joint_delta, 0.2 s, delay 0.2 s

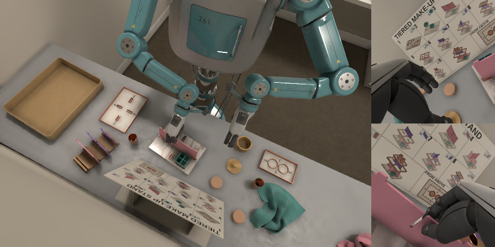R joints 47 13 -89 86 4 -83 102, 445 -32 103, 9 1 -100, 95 -29 9, 1, tips 15 39 124, 24 55 125, 7 55 125. L joints 43 49 -70 127 20 -81 73, 398 180 215, -1 0 -100, -100 0 1, 56, tips 15 -11 125, 24 -82 126, 6 -82 125. Torso joints 470. Base. Camera 798 84 1009, -43 -9 -90, -32 95 6

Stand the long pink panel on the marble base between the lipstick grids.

R499499500497500502500511t500493500i500508500m500507500 Lt500500500i500499500m500499500 B500500500
